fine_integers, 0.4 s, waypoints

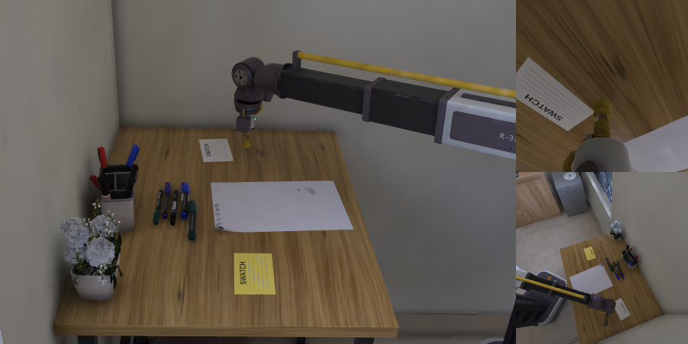R 191 -805 32, 0 0 -100, -42 91 0, 40. Camera 1293 208 786, -66 -58 -49, -68 73 5
19061,-80526,3218,6801,-30656,-37,4000

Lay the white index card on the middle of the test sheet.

21475,-86373,2991,6797,-30658,-37,4000
